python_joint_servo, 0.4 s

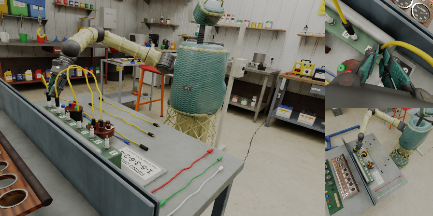R joints 129 61 48 100 -92 -53 36, 849 -443 155, 54 3 -84, 4 -100 0, 13. Torso joints 531. Base. Camera 1486 366 467, -87 -36 -34, -41 91 11
arm.servo_j([2.255, 1.068, 0.844, 1.750, -1.608, -0.927, 0.633])
arm.gripper.move(0.013)
torso.move(0.531)
base.move(0.000, 0.000, 0.000)

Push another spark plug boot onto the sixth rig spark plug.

arm.servo_j([2.256, 1.069, 0.844, 1.750, -1.607, -0.928, 0.632])
arm.gripper.move(0.028)
